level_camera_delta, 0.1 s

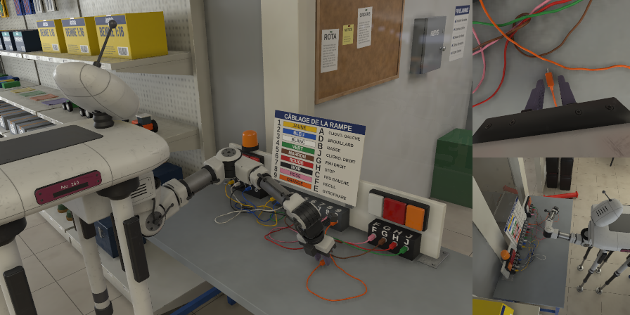R 236 775 1086, 30 91 30, 69 1 -72, 28. Base. Camera 800, -2 35 94, 100 6 0

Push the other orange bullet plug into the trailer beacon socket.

R500510501500500500500 B500500500
